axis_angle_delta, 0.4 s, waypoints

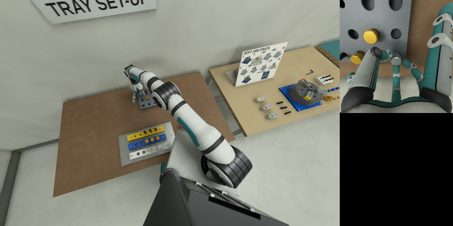R 453 619 55, 0 0 -100, 36 93 0, 28, tips 0 -21 147, 109 -35 133, 14 19 146, -13 18 146, -113 -37 129. Base. Head 18 66. Camera -1 209 875, 39 12 -91, 30 -95 0

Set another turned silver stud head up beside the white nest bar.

position: 0.0 0.0 -0.2; gripper: 0.7; thumb: 0.0 0.6 -0.1; index: 0.4 -0.1 -0.4; middle: -0.4 -0.4 -0.1; ring: 0.4 -0.5 -0.1; little: 0.0 0.0 0.0
base: 0.0 0.0 0.0
